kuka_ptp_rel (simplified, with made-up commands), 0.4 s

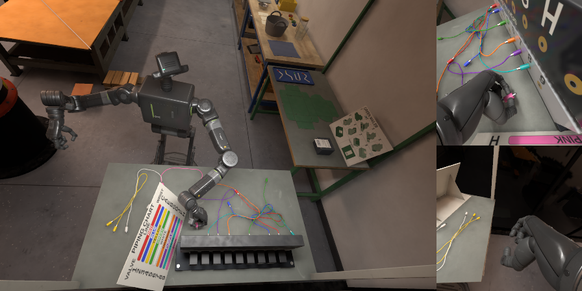R joints 23 67 21 122 82 -98 44, 371 -371 1163, 6 35 -93, 99 -17 0, 14, tips 18 26 106, 17 68 108, 6 44 74, -10 40 66, -22 40 59. L joints 69 37 -77 77 46 -94 150, 583 302 894, 37 -15 -91, 20 -95 24, 2, tips 20 -34 106, 20 -57 108, 7 -45 62, -10 -44 55, -22 -42 50. Torso joints 337. Base. Camera 846 277 2057, -58 5 -81, -12 98 15

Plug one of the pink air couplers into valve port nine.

R: GRIP(14.7)
L: PTP_REL {A1 -0.01, A2 0.07, A3 0.02, A4 0.20, A5 0.01, A6 -0.09, A7 0.08}
L: GRIP(0.0)
